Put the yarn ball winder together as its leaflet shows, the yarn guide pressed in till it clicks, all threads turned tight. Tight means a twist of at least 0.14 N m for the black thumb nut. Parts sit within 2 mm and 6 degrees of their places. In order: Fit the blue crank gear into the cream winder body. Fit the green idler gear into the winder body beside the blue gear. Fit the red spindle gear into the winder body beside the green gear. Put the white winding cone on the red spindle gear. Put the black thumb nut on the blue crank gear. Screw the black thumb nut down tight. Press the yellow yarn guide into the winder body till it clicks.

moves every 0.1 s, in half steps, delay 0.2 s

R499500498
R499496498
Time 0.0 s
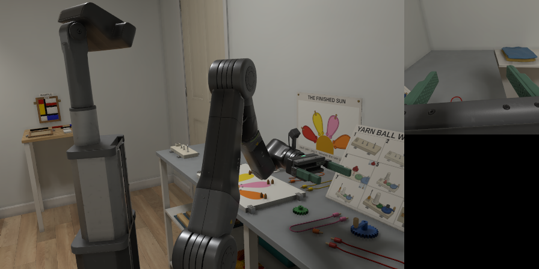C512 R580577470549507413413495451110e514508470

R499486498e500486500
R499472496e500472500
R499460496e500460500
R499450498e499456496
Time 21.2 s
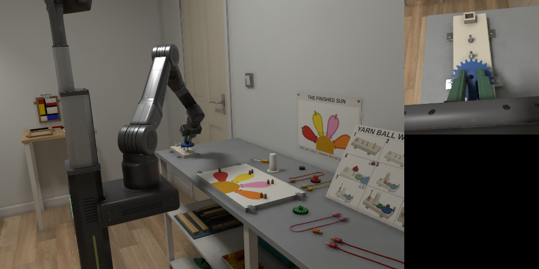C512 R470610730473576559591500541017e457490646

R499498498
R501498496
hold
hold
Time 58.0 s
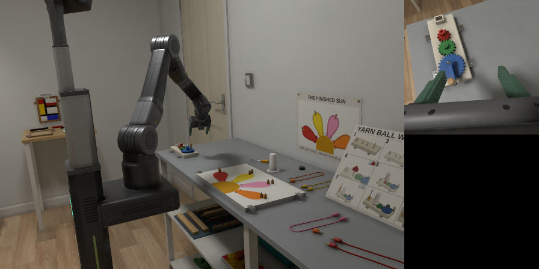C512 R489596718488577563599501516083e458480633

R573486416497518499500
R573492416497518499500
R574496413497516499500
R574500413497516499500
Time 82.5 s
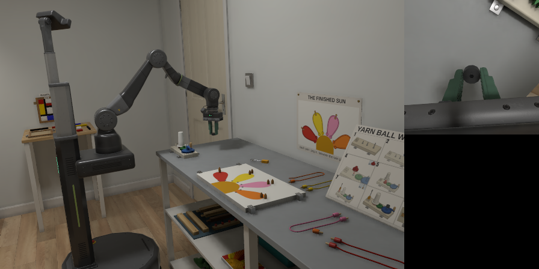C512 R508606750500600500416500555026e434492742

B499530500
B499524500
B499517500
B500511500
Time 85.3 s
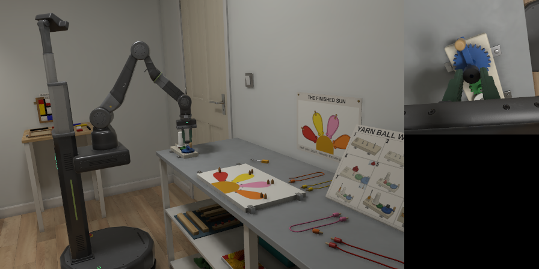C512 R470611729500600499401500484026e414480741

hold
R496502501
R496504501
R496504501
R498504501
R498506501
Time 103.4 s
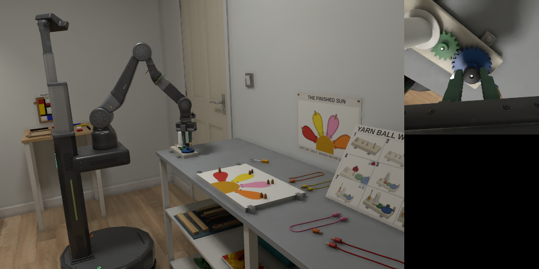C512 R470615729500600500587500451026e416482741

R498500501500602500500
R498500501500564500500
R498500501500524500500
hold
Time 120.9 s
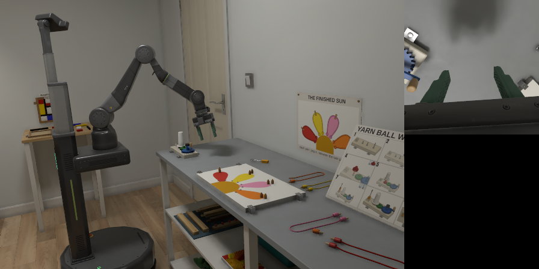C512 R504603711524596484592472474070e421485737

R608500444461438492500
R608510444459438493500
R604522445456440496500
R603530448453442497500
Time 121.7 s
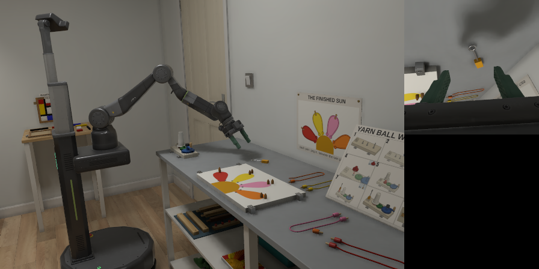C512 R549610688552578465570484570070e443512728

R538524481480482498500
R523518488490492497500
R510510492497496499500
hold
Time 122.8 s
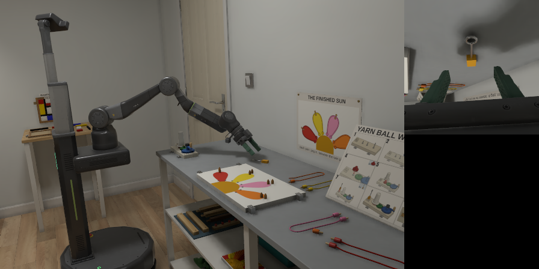C512 R561618682559571462554500584070e451529724

R496498501
hold
R498498501500502500468
R507510496500504500500
R516522490500506500500
R522532484498508501500
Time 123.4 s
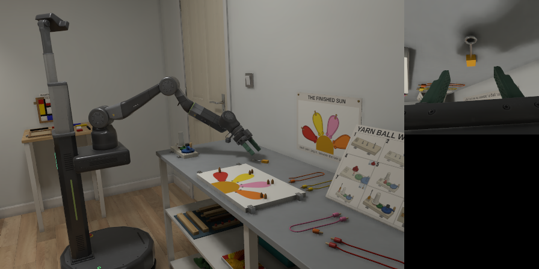C512 R561618682559571462554500584070e451529724

R524530483497508499500
R522528484
R518522485
R511516490
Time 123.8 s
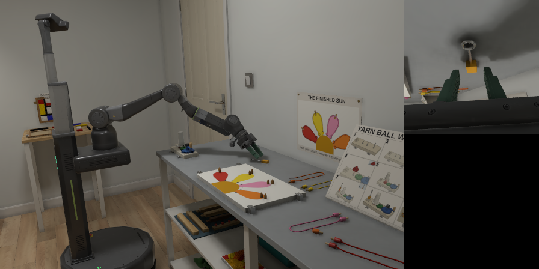C512 R566624679557571458559501581038e455540724

R506508494
R501502497
R498500501
hold
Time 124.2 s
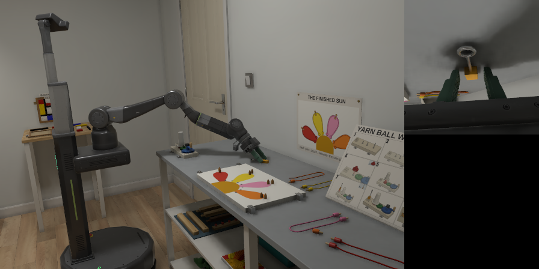C512 R570628676557570458559500581038e456547723

R498496501500500500462
hold
hold
hold
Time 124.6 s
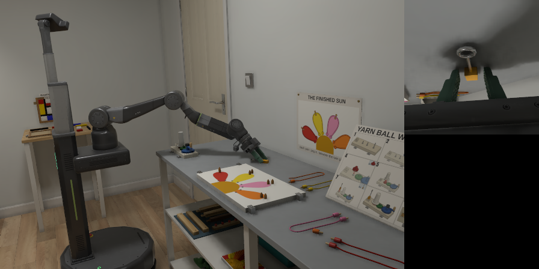C512 R570629676557571458559501581038e457548723

hold
hold
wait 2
R492480507
R483464512497496503500
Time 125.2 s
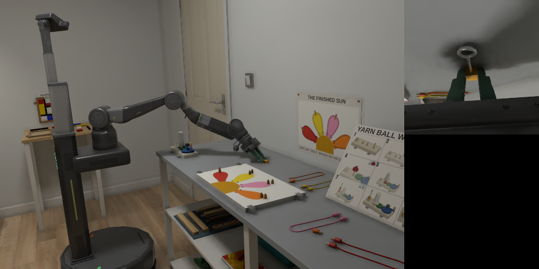C512 R570629676557571458559501581019e457548723

R470456523489488510500
R457460534480480515500
R437460551472472522500
R419462566468466530500
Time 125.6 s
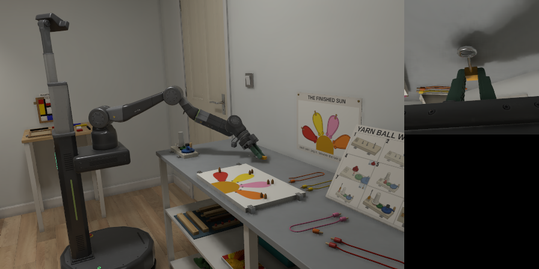C512 R567623679556571458556505583019e455540724

R407466574464462536500
R402470578462460536500
R403474582462458538500
R405476586464458538500
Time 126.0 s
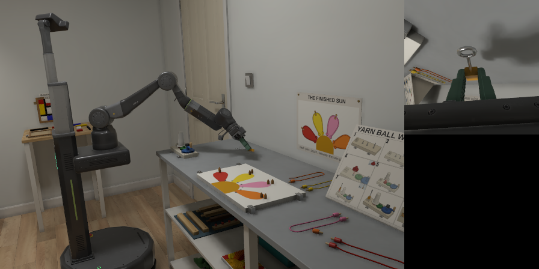C512 R551615692553572454530535589019e448519731

R405480588465458540500
R408480589465458540500
R411482592465458540500
R412484594466458541500
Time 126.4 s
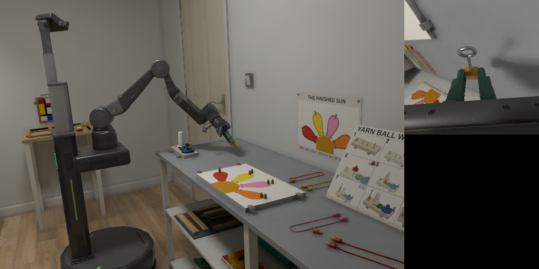C512 R531610710548572450490561579019e438504741

R415484597466458543500
R417486596468458543500
R415490597468458543500
R412492594469458545500
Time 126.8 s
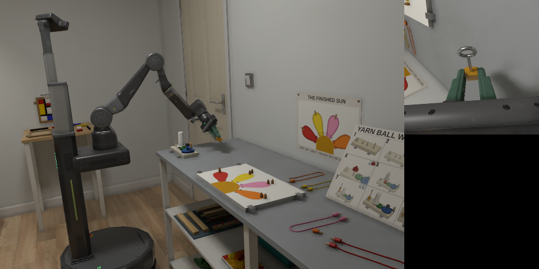C512 R512607729543572446449569551019e429495754

R405494588471458544500
R399498581471460546500
R391504569471460546500
R387508560474460547500
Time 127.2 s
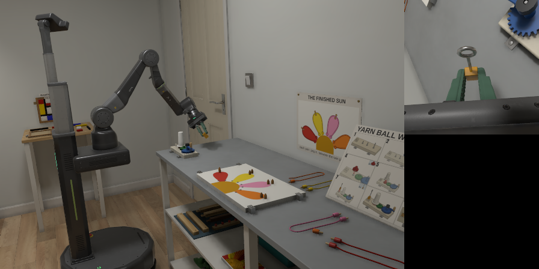C512 R493605749538572442418555515019e419490767

R387514545476460546500
R393518535476464542500
R411524524481470536500
R431528520487476530500
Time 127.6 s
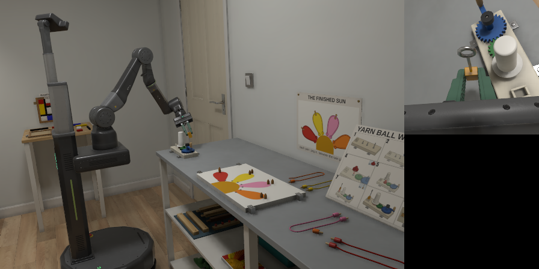C512 R470607762533572438405525479019e409487779

R456530513492486520500
R475528507497494510500
R490518501499498503500
hold
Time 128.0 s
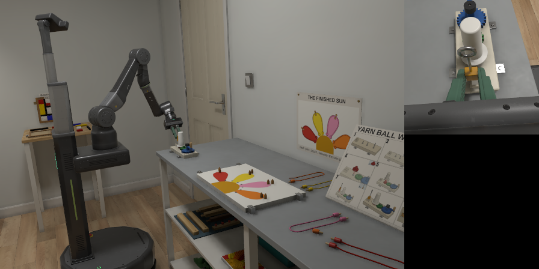C512 R455612767529571436408501460019e404488786

hold
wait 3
R499500496
hold
R499498496
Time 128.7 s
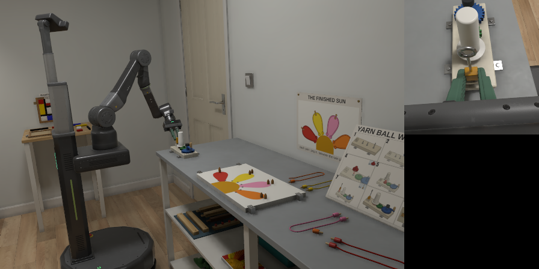C512 R454615767529571436409500459019e405490788

hold
R499498498
R499500498
R499502498
R497504499
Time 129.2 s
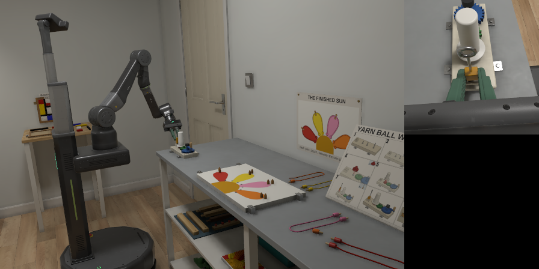C512 R454615767529571436409500459019e405489788

R497506499
R497506499
R499506498
R499506498
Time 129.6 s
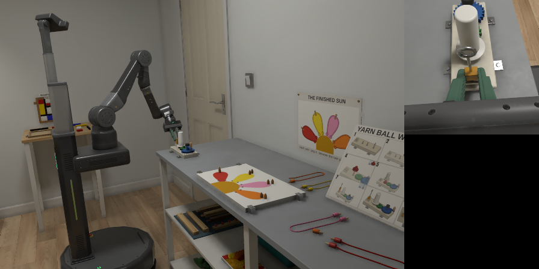C512 R454616767529571436409500459019e406490788

R499504498
hold
hold
R499502498
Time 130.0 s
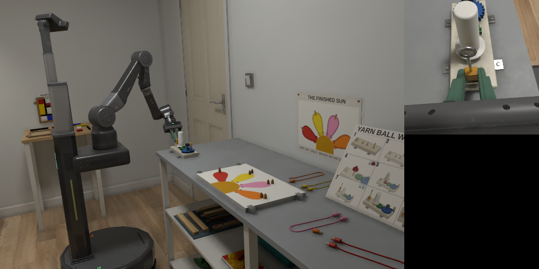C512 R454617766529571436409500459019e407491789

R499506498
R499508498
R499508498
R499508498
R499510498
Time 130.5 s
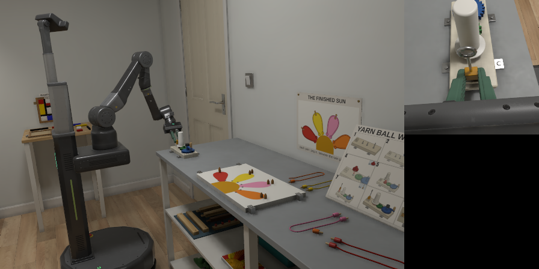C512 R454618766529571436409500459019e407492789

R499512498
R499518498
R499520498
R499522498
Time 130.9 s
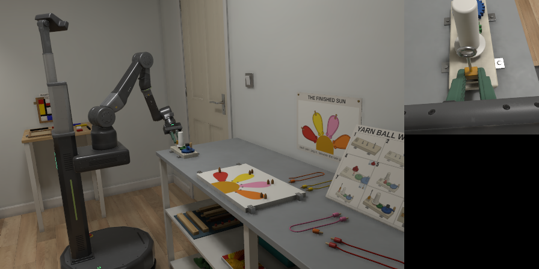C512 R454619767529570435409500459019e408493790

hold
hold
R499514498
R499508498
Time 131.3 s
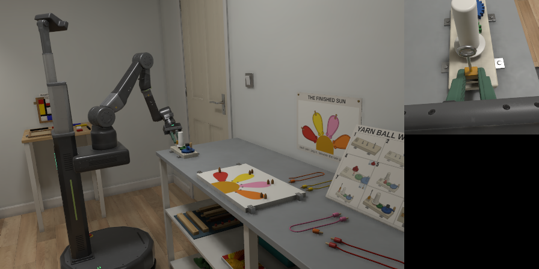C512 R454619767530569434409500459019e408494791

R499502498
R499496498
hold
hold
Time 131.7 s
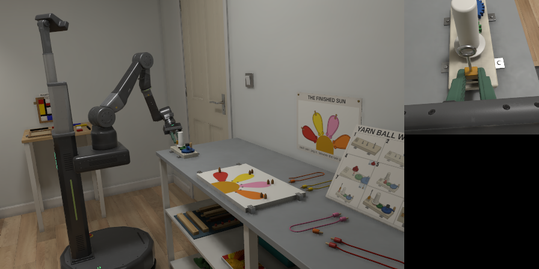C512 R454619766529570435409500459019e408493790

hold
R499498498502500499519
R499500498
hold
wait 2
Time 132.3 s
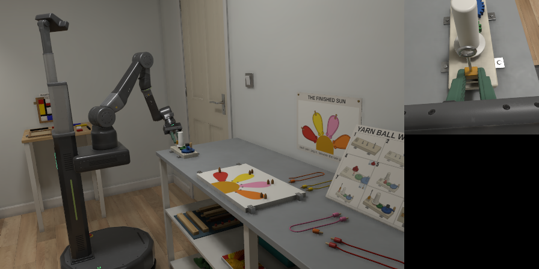C512 R454619766529571435409500459019e408493790

hold
R498496501
R494486508
R489474518
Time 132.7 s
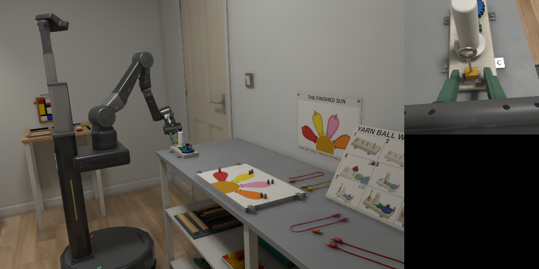C512 R454619766529571436409500459038e408493790

R484458529
R485446535500500500540
R485436535500500500540
R483430531500500500540
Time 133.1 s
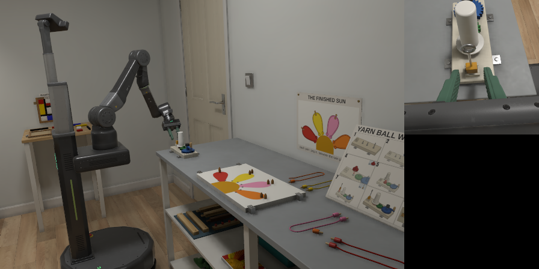C512 R451613771529571436409501459038e403489790

R484426529500500500540
R486426526
R489432523
R491438518
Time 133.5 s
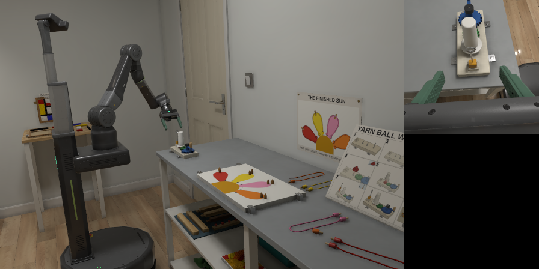C512 R448598778529571436409501459090e392481786

R493452511
R496464506
R497482503
R498494501
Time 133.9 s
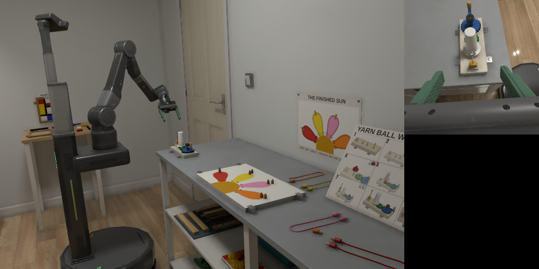C512 R447586782529571436409501459090e385475781

hold
hold
hold
hold
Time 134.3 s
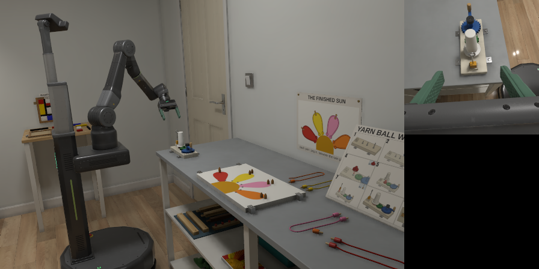C512 R446584783529571436409501459090e384474780

hold
hold
hold
hold
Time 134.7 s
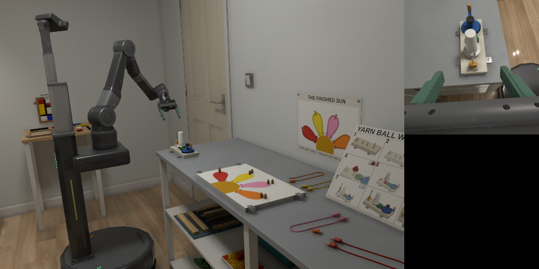C512 R446584783529571436409501459090e384474780

hold
hold
hold
hold
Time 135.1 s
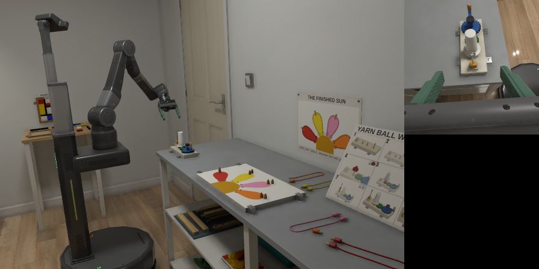C512 R446584783529571436409501459090e384474780

done
